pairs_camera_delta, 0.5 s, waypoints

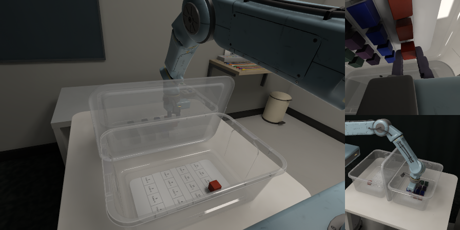R -6 25 753, -2 91 40, 92 -14 37, 25. Base. Camera 441, 6 -87 -49

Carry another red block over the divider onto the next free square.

position x=-1 y=+17 z=+9 rotation rx=-0.1 ry=+0.5 rz=+0.2 grip=+11
